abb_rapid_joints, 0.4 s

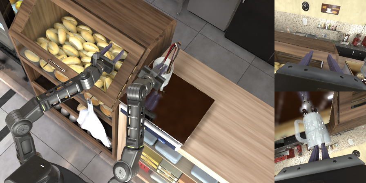R joints -12 44 61 35 90 -70 -146, 735 -53 618, 89 6 -45, -2 100 10, 12. L joints -23 9 -6 89 100 -27 62, 715 206 548, 97 10 -24, 9 -99 -6, 58. Torso joints 578. Camera -39 -377 1924, 41 23 -88, 60 -80 7
T_ROB_R: MoveAbsJ [-12.0,43.8,61.4,35.1,89.9,-70.4,-146.3], vmax, fine, tool0;
T_ROB_R: g_MoveTo 11.6;
T_ROB_L: MoveAbsJ [-23.3,8.8,-6.5,88.8,100.1,-26.9,61.6], vmax, fine, tool0;
T_ROB_L: g_MoveTo 58.3;
Set_torso [577.9];

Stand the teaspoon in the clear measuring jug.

T_ROB_R: MoveAbsJ [-14.3,39.2,62.3,35.2,90.8,-75.6,-147.0], vmax, fine, tool0;
T_ROB_L: MoveAbsJ [-23.3,8.7,-6.5,88.8,100.1,-26.9,61.6], vmax, fine, tool0;
